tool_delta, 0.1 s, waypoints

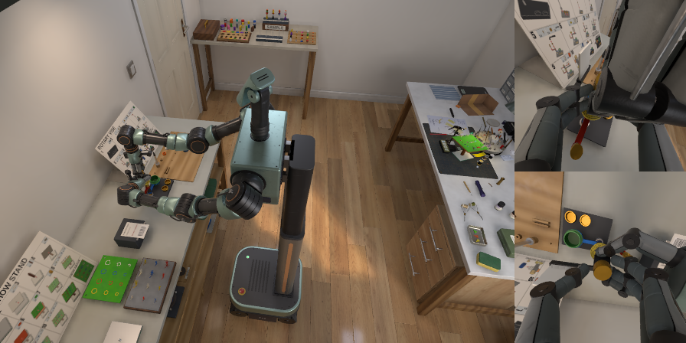R -578 1161 1022, 1 100 -3, 13 -3 -99, 30, tips 0 -24 146, 12 23 147, -12 23 147. L -578 1194 1013, -4 50 87, 95 -24 18, 18, tips 0 17 145, 12 -17 146, -12 -18 146. Base. Camera 1384, 0 75 66, 100 0 0

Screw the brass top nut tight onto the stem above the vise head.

R499501500500501457501t500500500i500499500m500500500 L500500499501499499486t500471484i500522490m500524490 B500501500
